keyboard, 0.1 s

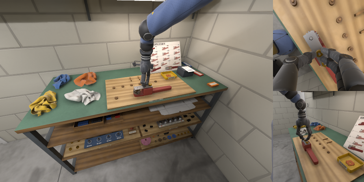R 57 406 625, 0 100 1, 28 -1 96, 12, tips 0 -18 176, 15 17 178, -15 16 178. Camera 511, 0 60 80, 100 0 0

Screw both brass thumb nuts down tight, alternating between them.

> a2 s1 e11 x12 index 0 -1 0
